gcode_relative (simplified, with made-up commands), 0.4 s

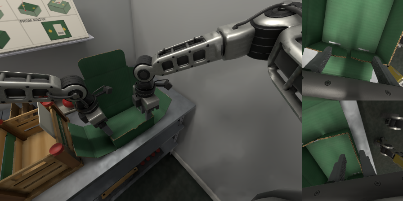R 417 -54 124, 0 3 -100, -94 -34 -1, 30. L 423 120 91, 6 -13 -99, -89 -45 1, 88. Base. Head -11 45. Camera 118 -17 499, 70 -14 -70, -20 -98 0

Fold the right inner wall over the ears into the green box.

T1 G91 G1 X27.2 Y-31.8 Z19.7 A3.2 B0.2 C-16.3 S29.6
T2 G91 G1 X0.0 Y0.0 Z0.0 A0.0 B0.0 C0.0 S89.7
